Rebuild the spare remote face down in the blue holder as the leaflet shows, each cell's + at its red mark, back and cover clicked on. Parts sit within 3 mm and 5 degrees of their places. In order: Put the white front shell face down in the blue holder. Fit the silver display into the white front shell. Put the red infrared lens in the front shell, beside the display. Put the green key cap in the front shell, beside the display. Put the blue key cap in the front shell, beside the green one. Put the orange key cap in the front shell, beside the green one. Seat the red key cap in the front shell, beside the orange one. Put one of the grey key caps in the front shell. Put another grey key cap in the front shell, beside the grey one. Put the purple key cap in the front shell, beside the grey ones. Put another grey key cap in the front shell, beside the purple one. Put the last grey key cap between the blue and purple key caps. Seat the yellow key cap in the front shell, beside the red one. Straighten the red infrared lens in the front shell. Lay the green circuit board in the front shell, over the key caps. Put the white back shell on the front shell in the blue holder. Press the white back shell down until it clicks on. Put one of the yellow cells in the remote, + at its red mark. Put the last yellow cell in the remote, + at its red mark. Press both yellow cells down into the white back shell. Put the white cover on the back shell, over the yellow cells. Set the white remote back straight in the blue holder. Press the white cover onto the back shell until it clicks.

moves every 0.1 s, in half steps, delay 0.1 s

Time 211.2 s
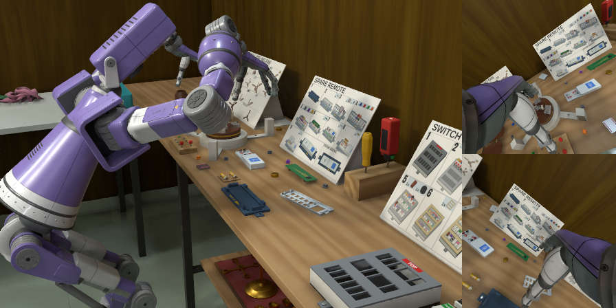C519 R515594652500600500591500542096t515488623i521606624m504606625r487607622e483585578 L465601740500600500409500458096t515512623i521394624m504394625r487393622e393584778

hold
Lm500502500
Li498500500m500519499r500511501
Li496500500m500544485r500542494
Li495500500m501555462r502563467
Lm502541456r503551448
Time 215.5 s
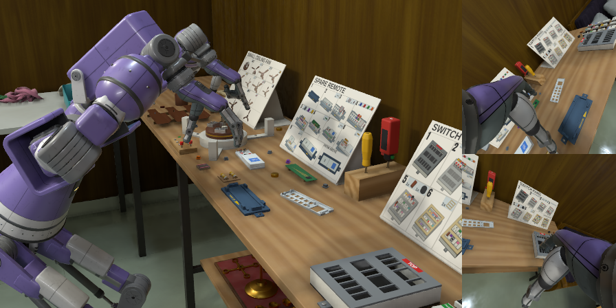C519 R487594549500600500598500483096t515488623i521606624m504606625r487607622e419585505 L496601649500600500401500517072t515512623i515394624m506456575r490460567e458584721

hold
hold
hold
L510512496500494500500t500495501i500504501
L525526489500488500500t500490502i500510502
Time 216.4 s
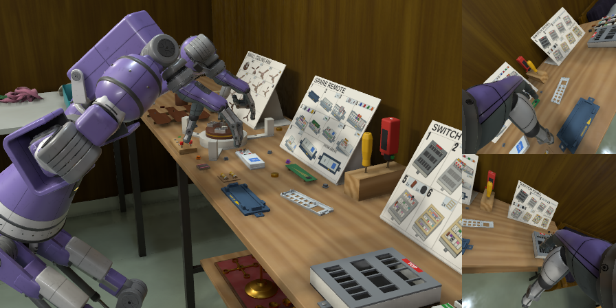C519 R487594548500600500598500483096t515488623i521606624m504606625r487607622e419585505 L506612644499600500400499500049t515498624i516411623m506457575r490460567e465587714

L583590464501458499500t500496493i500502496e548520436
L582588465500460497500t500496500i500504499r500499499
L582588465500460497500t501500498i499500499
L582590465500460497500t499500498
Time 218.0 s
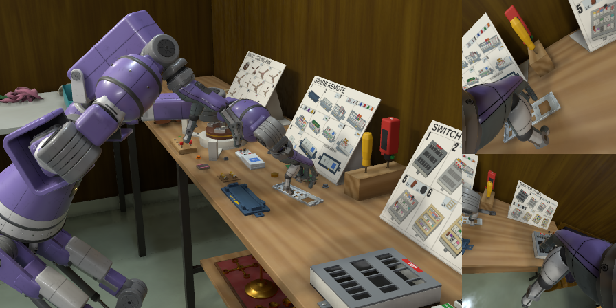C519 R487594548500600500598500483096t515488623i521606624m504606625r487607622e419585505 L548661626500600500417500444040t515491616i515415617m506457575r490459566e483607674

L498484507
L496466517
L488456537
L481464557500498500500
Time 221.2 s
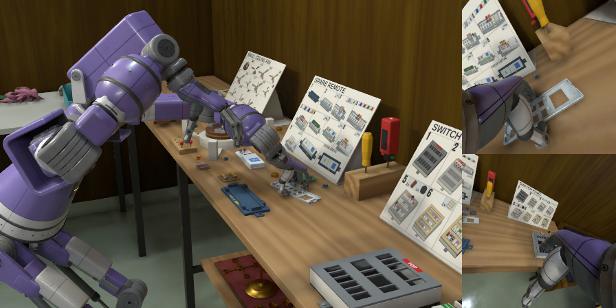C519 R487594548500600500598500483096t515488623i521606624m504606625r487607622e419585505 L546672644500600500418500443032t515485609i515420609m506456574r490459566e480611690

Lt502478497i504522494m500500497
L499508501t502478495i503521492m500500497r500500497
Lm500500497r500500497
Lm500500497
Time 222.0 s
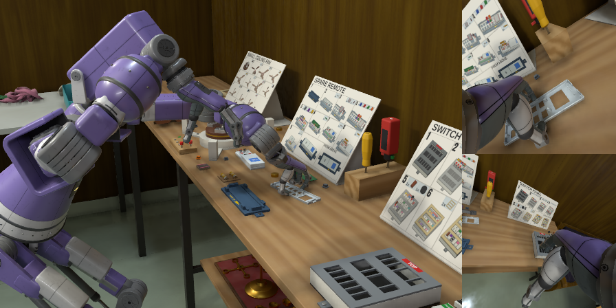C519 R487594548500600500598500483096t515488623i521606624m504606625r487607622e419585505 L545672644500600500418500443030t515484609i516422610m506456567r490459559e480611690

Lm500500497r500499498
L500502503
L499492501
L499478501m500499499r500499499
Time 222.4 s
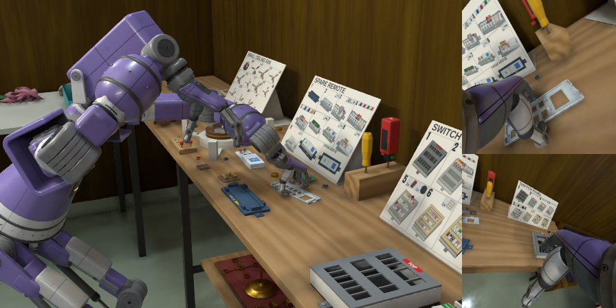C519 R487594548500600500598500483096t515488623i521606624m504606625r487607622e419585505 L545672644500600500418500443030t515484609i516422610m506456564r490458556e480611690

L493456498e498474507
L486440496500502500500e496462511
L476426494500504500500
L464422489500506500500
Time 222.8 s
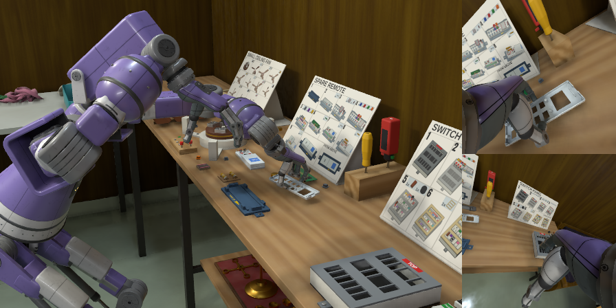C519 R487594548500600500598500483096t515488623i521606624m504606625r487607622e419585505 L543662644500600500417500444030t515484611i516423610m506455563r490457555e479605692

L446432484500512500500
L429448480501518501500
L414476478500520503500
L407502476500520503500e488492526
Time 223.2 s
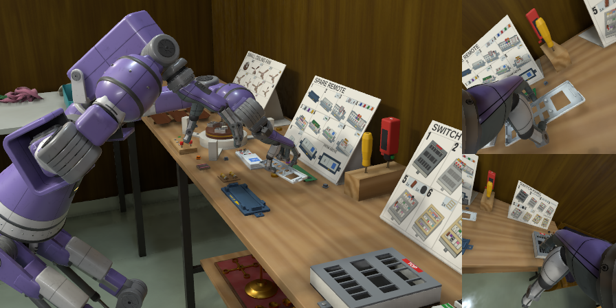C519 R487594548500600500598500483096t515488623i521606624m504606625r487607622e419585505 L531649640500600500412501452030t515484611i516423610m506455563r490457555e477600698

L409532476501518501500
L416546478501516501500
L433556482500510503500
L447558485499506501500
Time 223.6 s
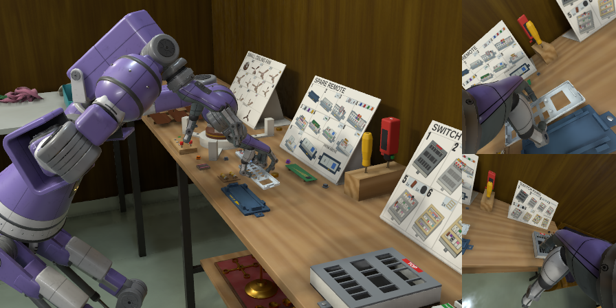C519 R487594548500600500598500483096t515488623i521606624m504606625r487607622e418585505 L513655636500600501407501463030t515484611i516423610m506455563r490457555e476603701

L464546489
L476530494
L490514498
L497506500
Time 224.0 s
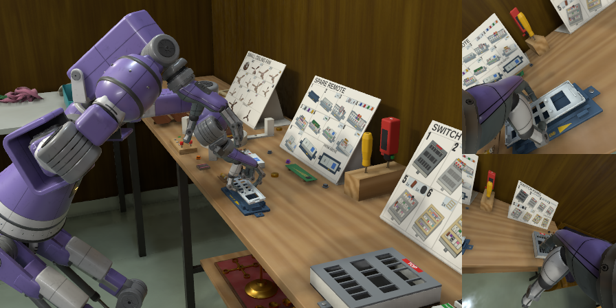C519 R487594548500600500598500483096t515488623i521606624m504606625r487607622e418585505 L506664634500600500406500465030t515484611i516423610m506455563r490457555e476607700

hold
hold
L499500499497502503500
L497502497496502504500
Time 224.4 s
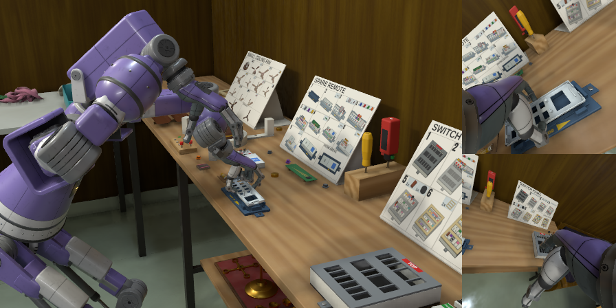C519 R487594548500600500598500483096t515488623i521606624m504606625r487607622e418585505 L506664634499600499406499465030t515484611i516423610m506455563r490457555e476607700

L497506497494500502500
L500510497494500502500e498500504
L500512497
L500510500
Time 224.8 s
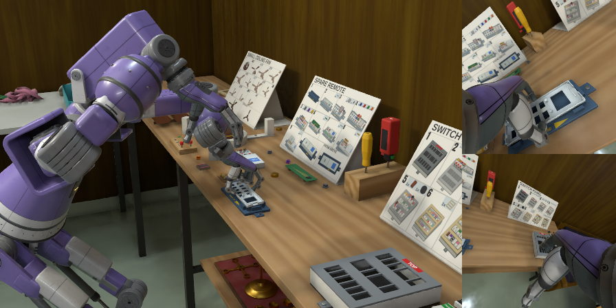C519 R487594548500600500598500483096t515488623i521606624m504606625r487607622e419585505 L506666633497600496406496465030t515484611i516423610m506455563r490457555e476608701

L500508500
L500506500
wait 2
Lt501489497i501510498
Lt501500500i500501500
Lt500501502i500499502
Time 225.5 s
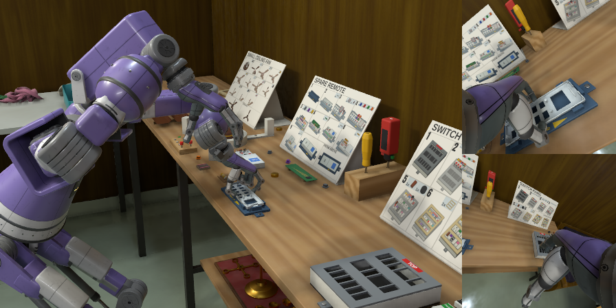C519 R487594548500600500598500483096t515488623i521606624m504606625r487607622e419585505 L506667633497600496406496466030t515484611i516423610m506455563r490457555e476608701

Lt500501503i500498503
Lt499503505i500498504
Lt499501504i500499504
L500502500i500500503
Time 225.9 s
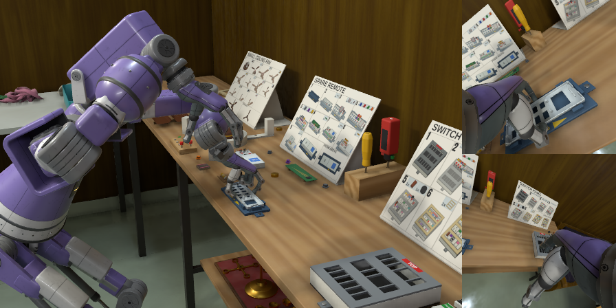C519 R487594548500600500598500483096t515488623i521606624m504606625r487607622e419585505 L506667633497600496406496466035t515487615i515420614m506455563r490457555e476608701

Lt501500502
hold
Lt501500500
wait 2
L500494500
L500486500
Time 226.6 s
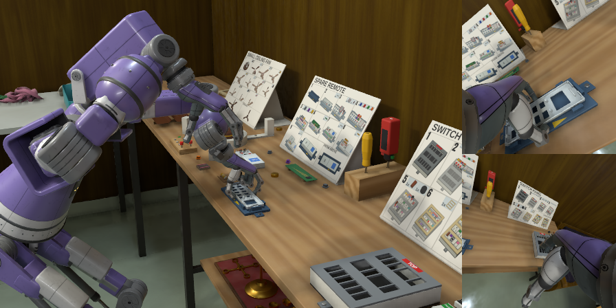C519 R487594548500600500598500483096t515488623i521606624m504606625r487607622e419585505 L506667633497600496406496466035t516488616i515419616m506455563r490457555e476608701

L501466501
L507446505
L522428513500496500500i500499500m500500501r500500501
L541420522501492499500t500501499i500498500m500501505r500502505e494456505
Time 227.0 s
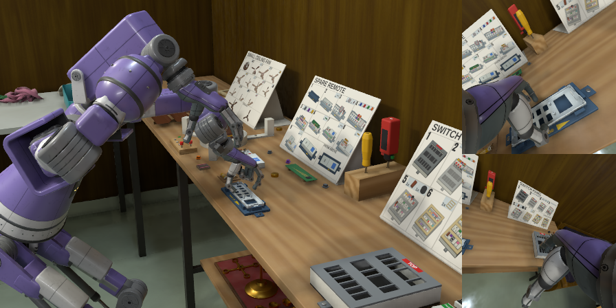C519 R487594548500600500598500483096t515488623i521606624m504606625r487607622e419585505 L507659634498600496406496465035t516488616i515420616m506455563r490457555e475604702

L568432538501488499500t500502499i500497500m500500506r500503506e491462514
L590456551501486499500m500500506r500502507e492476509
L607478560503484500500t499502500m500500506r500501505
L618488567503484497500m500501505r500500504
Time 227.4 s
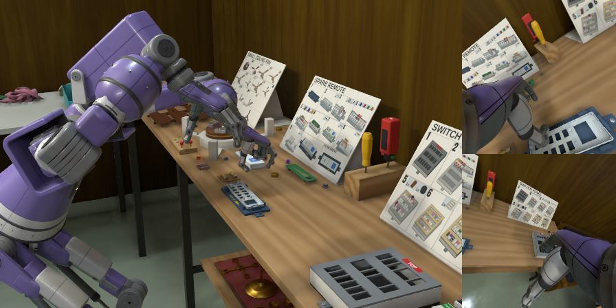C519 R487594548500600500598500483096t515488623i521606624m504606625r487607622e419585505 L522647642498600497410497457038t516489615i515417616m506456570r490460563e474598704

L622496569503484497500i500499500
L622496569503484497500
L619496566503484497500m500500501r500500501e518498460
L610496561503484497500
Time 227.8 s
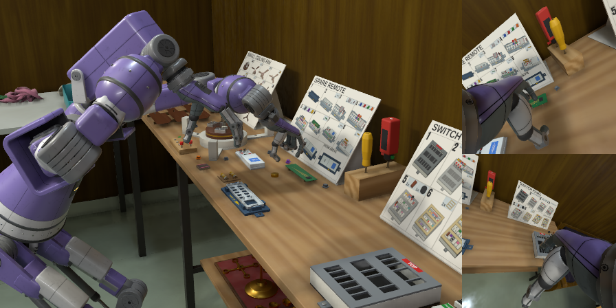C519 R487594548500600500598500483096t515488623i521606624m504606625r487607622e418585505 L547645656498600498415498447039t515490616i515416616m506457574r490460565e476599699

L585496548502488496500
L553502530502492496500
L527500516
L510500505503498497500
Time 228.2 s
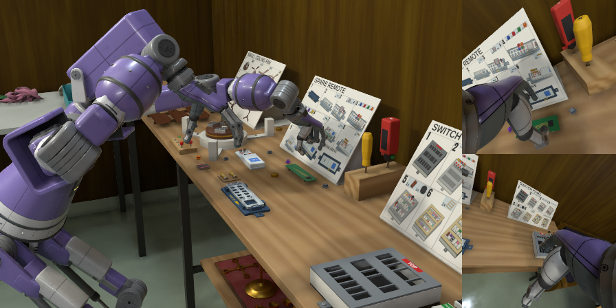C519 R487594548500600500598500483096t515488623i521606624m504606625r487607622e418585505 L562645665499600499420499440039t515490616i515416616m506457574r490460566e479600692

hold
hold
hold
B500499501
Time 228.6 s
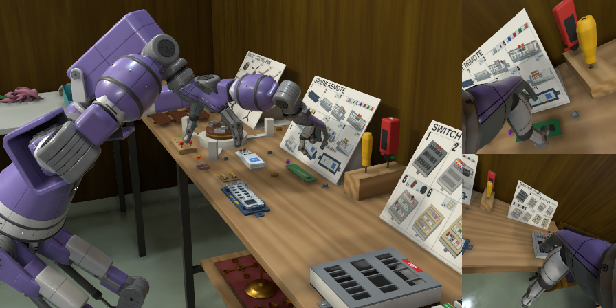C519 R487594548500600500598500483096t515488623i521606624m504606625r487607622e418585505 L563644665500600500420500440039t515490616i515416616m506457574r490460566e479600692

B500497504
B501494507
B501492510
B502489513
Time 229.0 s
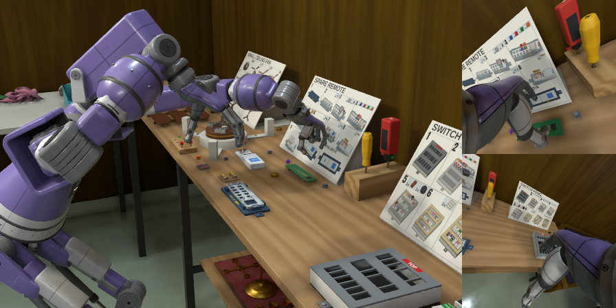C519 R488594548500600500599500484096t515488623i521606624m504606625r487607622e420585504 L562644666500600500421500439039t515490616i515416616m506457574r490460566e478600691

B502487517
B503484520
B503483522
B503480525
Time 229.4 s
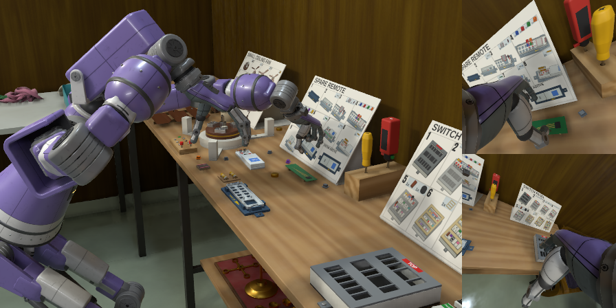C519 R492594548500600500599500490096t515488623i521606624m504606625r487607622e427585500 L560645670500600500424500435039t515490616i515416616m506457574r490460566e474600691

B503478528
B504476530
B505474533
B505472535
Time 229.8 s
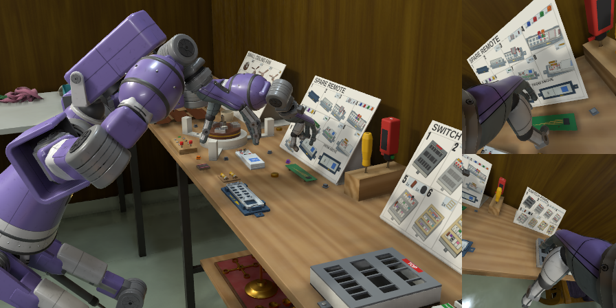C519 R498594549500600500600500498096t515488623i521606624m504606625r487607622e438585495 L555644676500600500430500428039t515490616i515416616m506457574r490460566e468600689

B505470537
L500500500 B506468540
B506468541
B506466543
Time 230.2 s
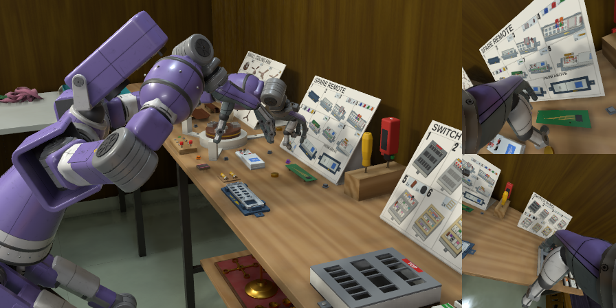C519 R507594550500600500600500510096t515488623i521606624m504606625r487607622e452585490 L549644683500600500439500421039t515490616i515416616m506457574r490460566e461600686

B506464545
B507463546
B507462547
B508461549
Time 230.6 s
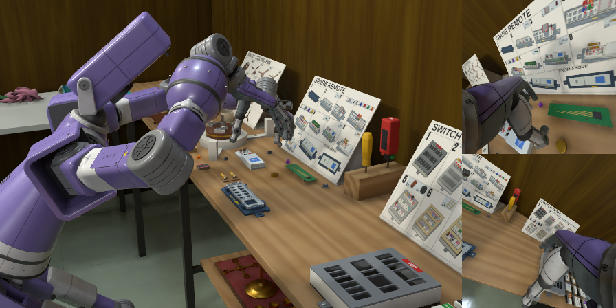C519 R516594553500600500597500523096t515488623i521606624m504606625r487607622e470585486 L540645690500600500450500413039t515490616i515416616m506457574r490460566e452600682

B508461550
B508460551
B507459552
B508458553
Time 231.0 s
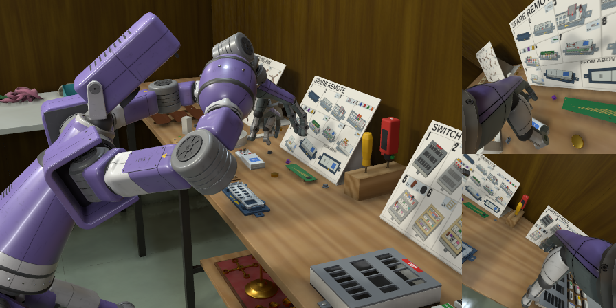C519 R526594558500600500593500537096t515488623i521606624m504606625r487607622e490585485 L529645697500600500463500407039t515490616i515416616m506457574r490460566e444600675

B508458553
B508458552
B508457553
B508458553
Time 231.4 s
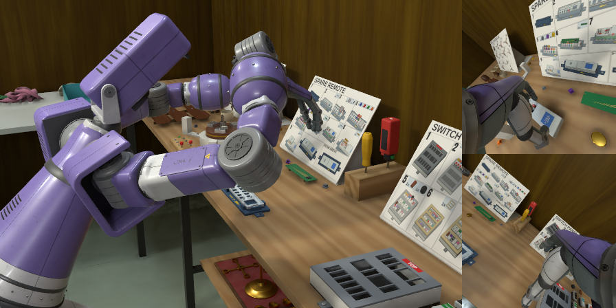C519 R535594564500600500586500551096t515488623i521606624m504606625r487607622e511585486 L517645702500600500478500403039t515490616i515416616m506457574r490460566e436600668

B508458553
B508459552
B508459552
B508460550
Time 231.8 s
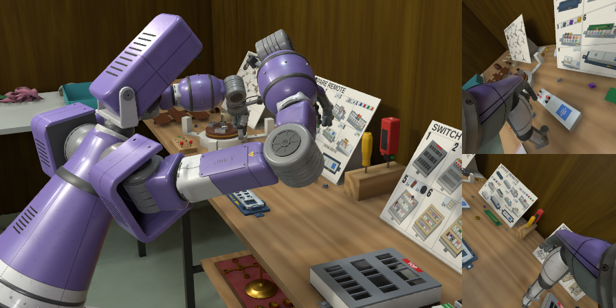C519 R543594571500600500578500563096t515488623i521606624m504606625r487607622e531585491 L505645705500600500493500400039t515490616i515416616m506457574r490460566e430600659

B507461549
B507462548
B507463547
B507465544
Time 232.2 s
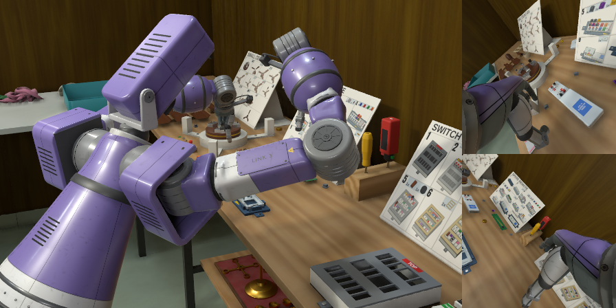C519 R550594579500600500568500573096t515488623i521606624m504606625r487607622e549585498 L493644706500600500507500400039t515490616i515416616m506457574r490460566e425600650

B506466543
B506467542
B506468540
B505470537
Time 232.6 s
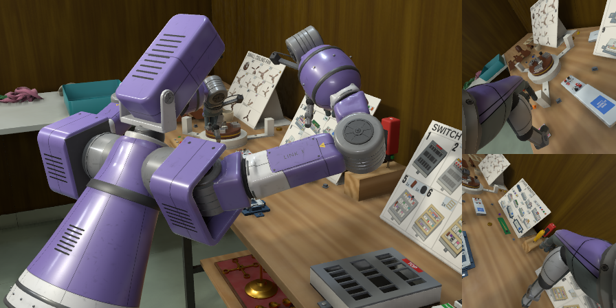C519 R555594587500600500559500581096t515488623i521606624m504606625r487607622e563585506 L483644706500600500519500402039t515490616i515416616m506457574r490460566e422600642

B505472535
B504474534
B504476530
B504478527
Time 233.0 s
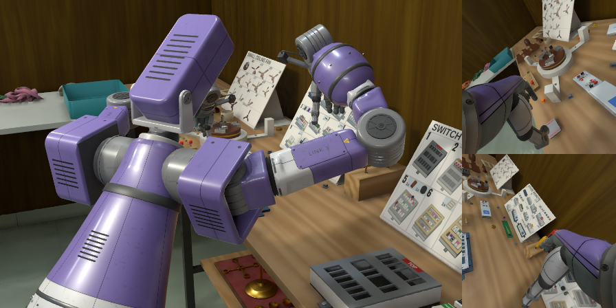C519 R558594593500600500551500586096t515488623i521606624m504606625r487607622e574585514 L475645705500600500528500404039t515490616i515416616m506457574r490460566e420600636

B503480525
B503482522
B502485519
B502487516
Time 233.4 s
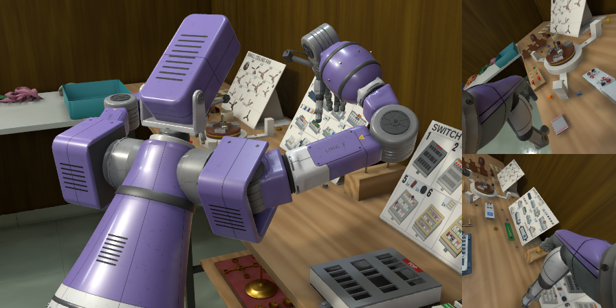C519 R560594597500600500545500589096t515488623i521606624m504606625r487607622e581585520 L469645704500600500534500406039t515490616i515416616m506457574r490460566e420600631

B502490513
B501492511
B501494508
hold
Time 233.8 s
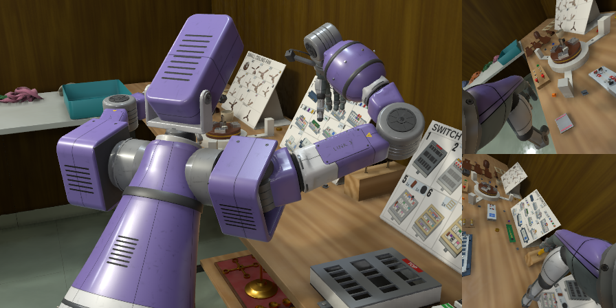C519 R560594600500600500542500591096t515488623i521606624m504606625r487607622e584585523 L466645703500600500538500407039t515490616i515416616m506457574r490460566e419600629

hold
hold
hold
hold
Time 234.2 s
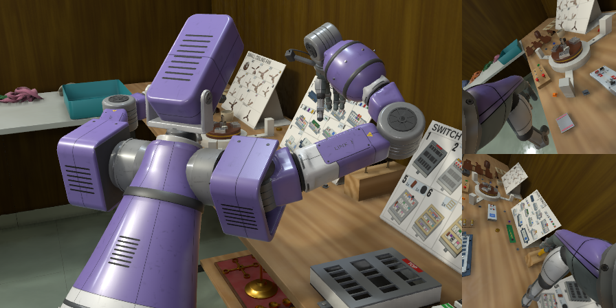C519 R560594600500600500542500591096t515488623i521606624m504606625r487607622e584585523 L466645703500600500538500407039t515490616i515416616m506457574r490460566e419600629

hold
hold
L507536496t500499497i499502497
L516574491t501495493i500505493
L522598489t501495493i501505493
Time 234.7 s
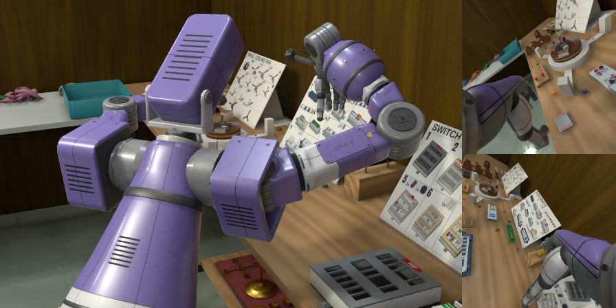C519 R560594600500600500542500591096t515488623i521606624m504606625r487607622e584585523 L468652702500600500538500407036t515488613i515419613m506457574r490460566e420603629

L518586490500502500500t501495494i501504495
L512556492t500496500i500504500m500500499r500500499
Lt500499499i500501499m500499500r500499500
Lt500495499i500504499m500500499r500500499
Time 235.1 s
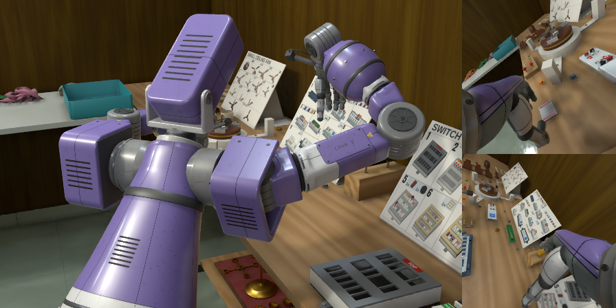C519 R560594600500600500542500591096t515488623i521606624m504606625r487607622e584585523 L471664701500600500537500407028t516483608i516424609m506456574r490460566e421609629

L500500500t501490497i502509496m500500497r500500497
L500502500t500501499i500499499m500500501r500500501
L502512506r500500501
L506520513499500499500m500500502r500500502
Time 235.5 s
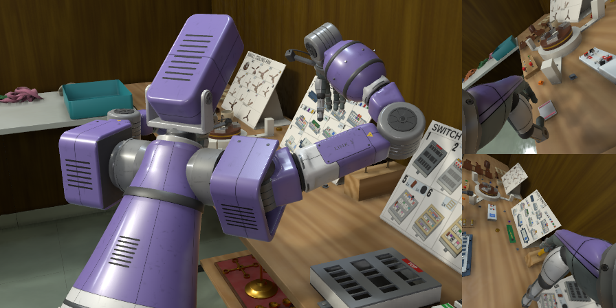C519 R560594600500600500542500591096t515488623i521606624m504606625r487607622e584585523 L471664701500600500537500407025t516481607i516425607m506456574r490460566e422610629

L508530515
L506530510t500501500e518508500
L504526504
L501516501
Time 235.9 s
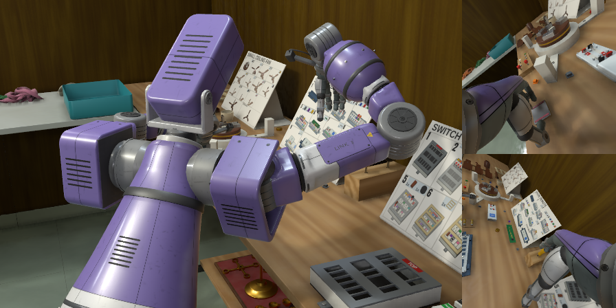C519 R560594600500600500542500591096t515488623i521606624m504606625r487607622e584585523 L472670703500600499537499407028t516483607i516423607m506456574r490460566e426612629

L499510501
hold
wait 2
Lt501495500i501504501
hold
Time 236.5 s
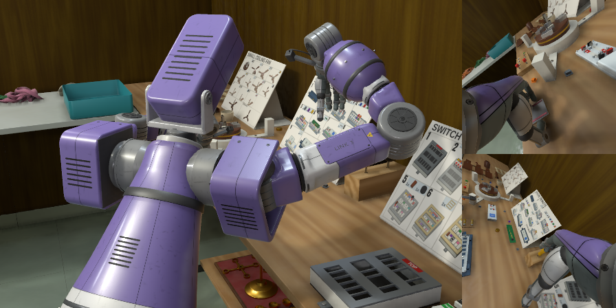C519 R560594600500600500542500591096t515488623i521606624m504606625r487607622e584585523 L472671704500600500537500407028t516483607i516423607m506456574r490460566e426612629

Li501505501
Lt500497500i500505500
Li500505500
Lt500502499i500501499
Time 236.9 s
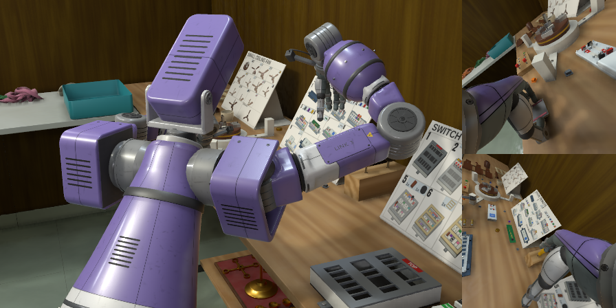C519 R560594600500600500542500591096t515488623i521606624m504606625r487607622e584585523 L472671704500600500537500407021t516478607i517429608m506456574r490460566e426612629

Lt500500499i500503498m500500499r500500499
Lt500496499i501505498m500500497r500500497
Lt500494499i501506498
Lt500495499i500504499m500500497r500500497
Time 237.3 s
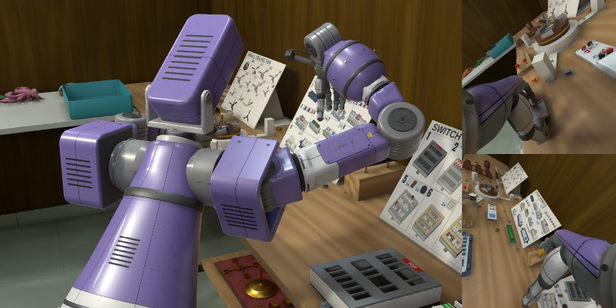C519 R560594600500600500542500591096t515488623i521606624m504606625r487607622e584585523 L472671704501600500537500407020t516479606i517430607m506456572r490460564e426612629

Lt501493498i501507498m500500497r500500497
Li501508498m500500497
Lm500500497r500500497
hold
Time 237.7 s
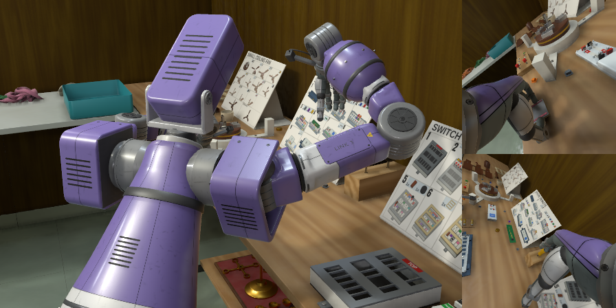C519 R560594600500600500542500591096t515488623i521606624m504606625r487607622e584585523 L472671704501600500537500407020t517478607i517430608m506456569r490460561e426612629

Lm500500497r500499497
L500500500
L500498500m500500497r500499498
L500492500
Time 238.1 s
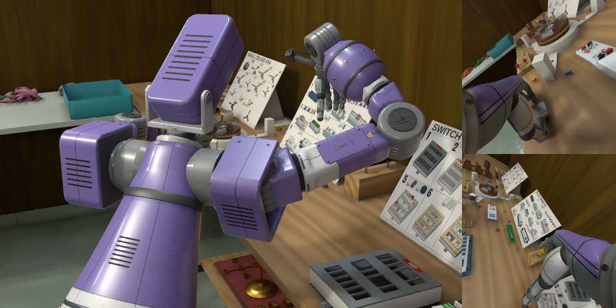C519 R560594600500600500542500591096t515488623i521606624m504606625r487607622e584585523 L472671704500600500537499407020t517478607i517430608m506456566r490459558e426612629

L500482500t499493498m500499498r500499499
L500464500
L500444500
L504428496
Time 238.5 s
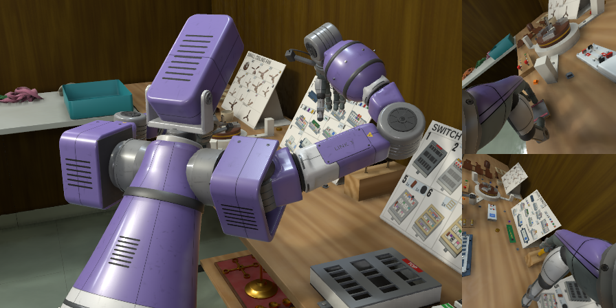C519 R560594600500600500542500591096t515488623i521606624m504606625r487607622e584585523 L472666704500600500537500407020t516478607i517430608m506455563r490458556e425609629

L512422489
L523428477497500500500
L536438463e509464498
L550458448497502500500e516470500
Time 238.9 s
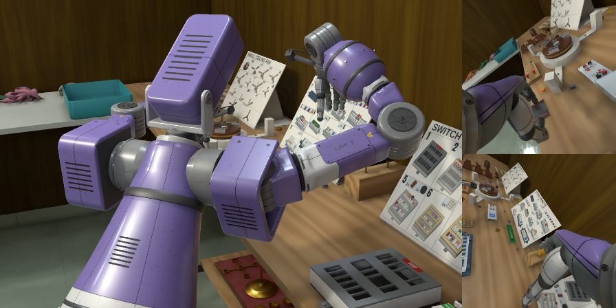C519 R560594600500600500542500591096t515488623i521606624m504606625r487607622e584585523 L475651700501600499537499407020t516478607i517430608m506455563r490458556e425602629

L565476435496502498500e523480499
L574490424493502498500
L579494420
L579494420494502500500
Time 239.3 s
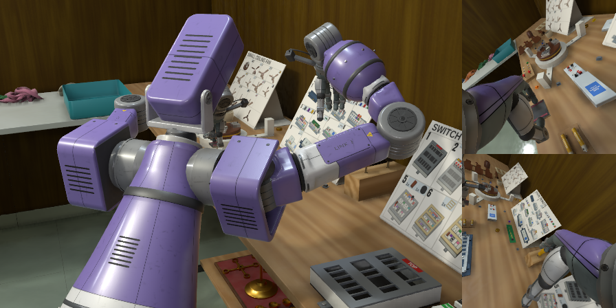C519 R560594600500600500542500591096t515488623i521606624m504606625r487607622e584585523 L489646686502600496536496407020t516478607i517430608m506455563r490458556e431600628

L579494420493502498500
L571496426e546492492
L562498434496502498500
L549496449
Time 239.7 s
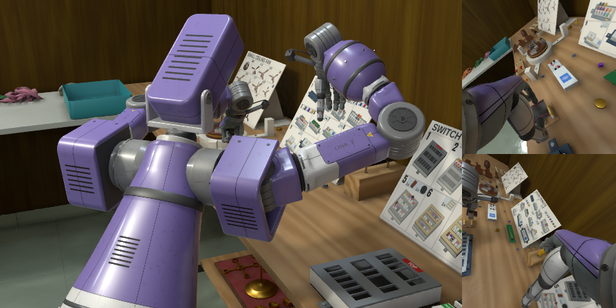C519 R560594600500600500542500591096t515488623i521606624m504606625r487607622e584585523 L504645670503600493535493406020t516478607i517430608m506455563r490458556e440599627

L533496465496500498500
L518500481
L507500493
L503500497500502500500
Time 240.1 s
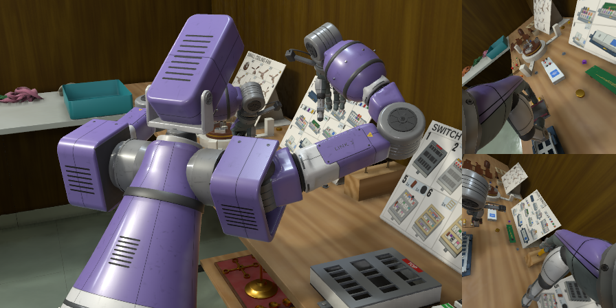C519 R560594600500600500542500591096t515488623i521606624m504606625r487607622e584585523 L510645663503600491534491407020t516478607i517430608m506455563r490458556e444599626

hold
L499500501
B497499500
B487494500
